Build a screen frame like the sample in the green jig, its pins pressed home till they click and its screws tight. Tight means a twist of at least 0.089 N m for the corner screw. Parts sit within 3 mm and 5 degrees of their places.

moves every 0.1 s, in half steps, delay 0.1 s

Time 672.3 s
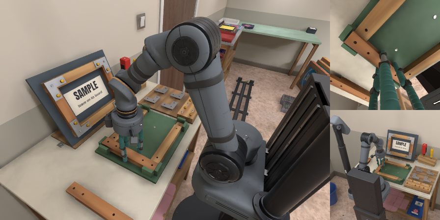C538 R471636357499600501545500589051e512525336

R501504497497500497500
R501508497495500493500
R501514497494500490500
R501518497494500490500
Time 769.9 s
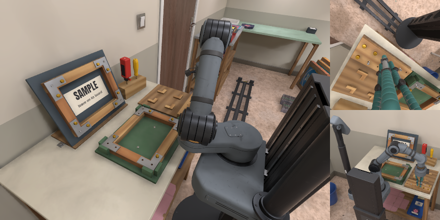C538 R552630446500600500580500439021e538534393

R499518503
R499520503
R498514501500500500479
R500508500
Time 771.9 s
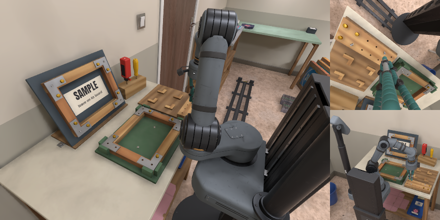C538 R539620426500600501580501440011e532524371

R447500414
R447500416
R449504419
R455508428
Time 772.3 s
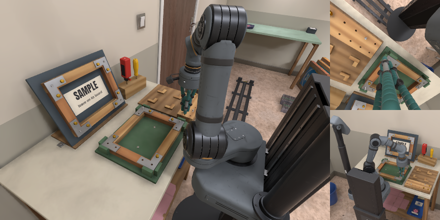C538 R527620406500600501580501440011e530520353

R466516445
R477522466
R489520485
R496514495e506506504
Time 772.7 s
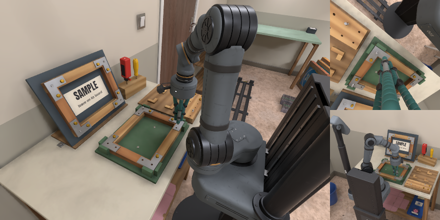C538 R519624394500600501580500440011e529519345

R500508500
hold
hold
hold
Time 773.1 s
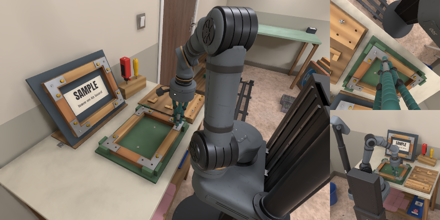C538 R519626393500600500580500440011e530520345

R500500500
hold
hold
R501504502
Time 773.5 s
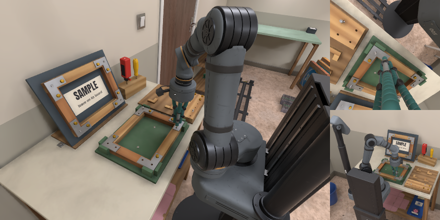C538 R518626394500600500580500440011e530520345

R502508504
R501516502
R500524500
R500526500
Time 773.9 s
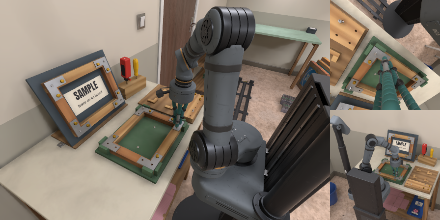C538 R519629394500600500580500440011e530521347

R500524500
R500524500
R500524500
R500520500
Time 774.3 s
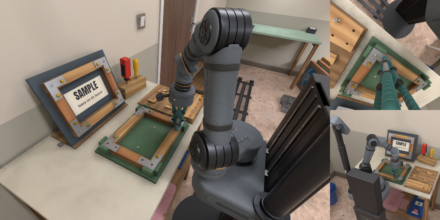C538 R519633394500600501580501440011e529521349

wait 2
R500510500
R500506500500500500510
R500506500500500500508
hold
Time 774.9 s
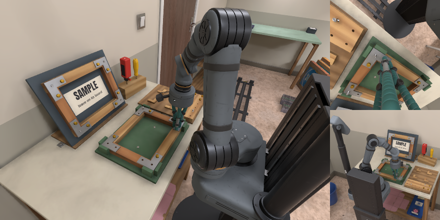C538 R519633394500600501580501440013e529522350

hold
R500500500
R501488502
R506472508
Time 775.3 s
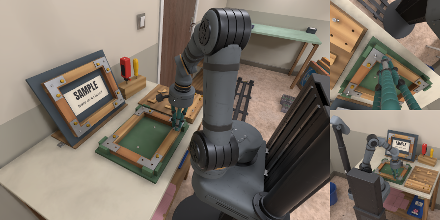C538 R519633394500600501580500440019e529522349

R521464530
R538468554
R546478569
R551490574
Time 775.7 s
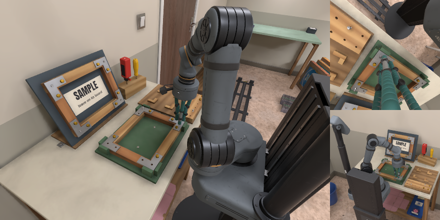C538 R523626400500600501580501440019e530521351

R554496577
R554500577
R549504571
R544508564502498499500
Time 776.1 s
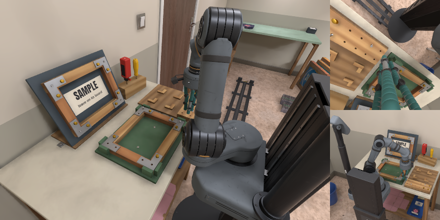C538 R535625417500600500580500440019e531523365

R533514547
R521518530
R510518513
R502514504
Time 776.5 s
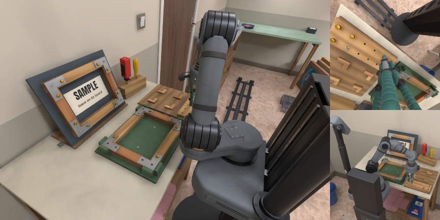C538 R542627428500600500580500440019e534527376

R499508498
R500504500
hold
hold
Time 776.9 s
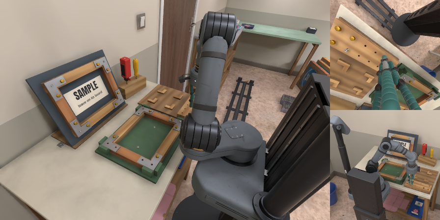C538 R543630428500600501580501440019e534527377

hold
R498510501
R499518503e503512507
R499518503e504514505
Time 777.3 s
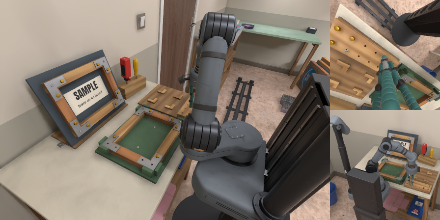C538 R542631429500600501580501440019e534528377

R500514500500500500487
hold
R500504500
hold
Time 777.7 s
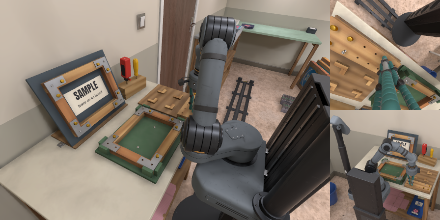C538 R542634429500600501580500440012e535530378

hold
hold
R500500500500500500497
hold
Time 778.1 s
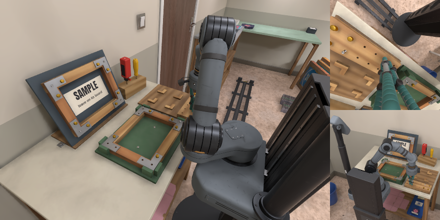C538 R542634429500600501580501440008e535530378

hold
R500484500
R499464498
R491448484
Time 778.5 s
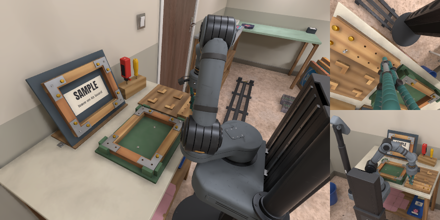C538 R542631429500600501580501440008e535529378

R480444467500498500500
R467456442500494500500
R454474422497492499500
R448490411497492499500
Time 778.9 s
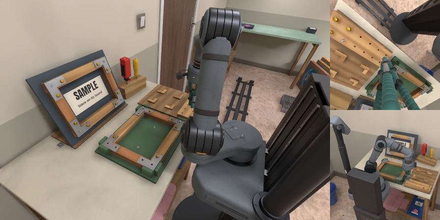C538 R537621419500600501582501443008e532524367

R447498409498492501500
R450500411498492501500
R450500411498492501500
R448500411498492501500
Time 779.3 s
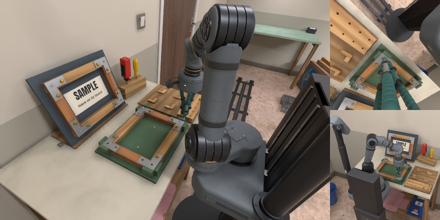C538 R525620399500600501585501448008e530520348

R448500411498492501500
R448500411498490501500
R448500411498490501500
R448500411498492501500
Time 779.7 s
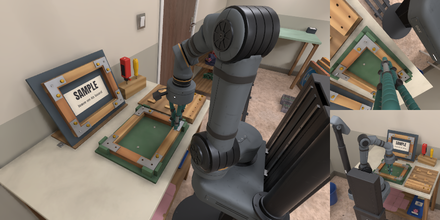C538 R514620379500600501589501454008e533518332

R448500411498492501500
R448500411498492501500
R448502413496492502500
R450506417496494502500
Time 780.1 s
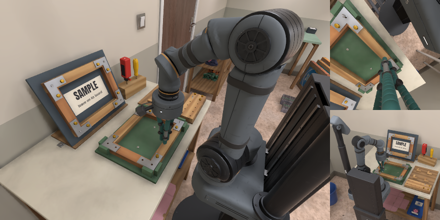C538 R502620359500600501591500460008e538518323

R453508424499494503500
R465516443499496503500
R477522462
R487520484
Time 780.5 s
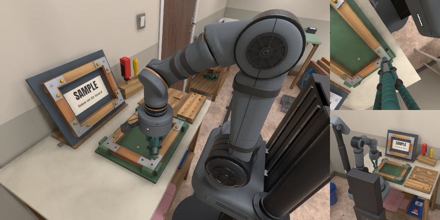C538 R494623344500600501593500463008e538518321

R495514498498498501500
R498508501
R500504500
hold
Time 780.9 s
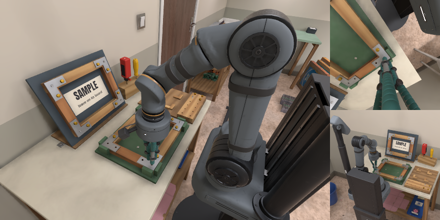C538 R493626343500600500593500464008e536518322

hold
hold
R498502505
R499506507
R498512505
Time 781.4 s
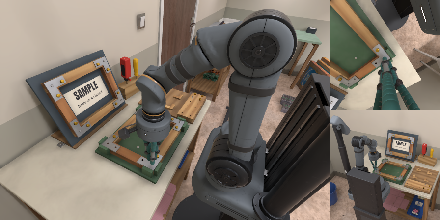C538 R493626344500600500593500464008e536518322

R500516500
R500516500
R500516500
R502514499
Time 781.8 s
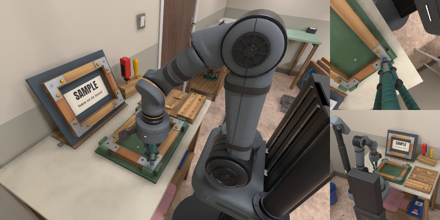C538 R492629344500600500593500464008e533519323

R502510499
R500506500
R498502501
hold
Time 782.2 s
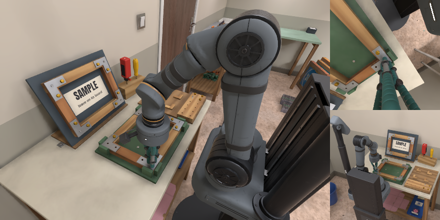C538 R493631344500600500593500464008e532519324

hold
R500500500501500502510
hold
R500500500500500500500
hold
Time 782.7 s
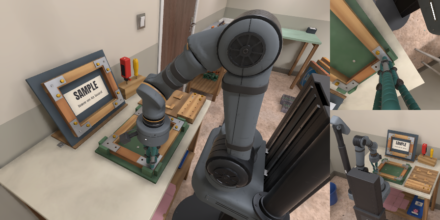C538 R493631344499600500593501464015e532519324

R501498502
R502484506
R508472514
R523472540
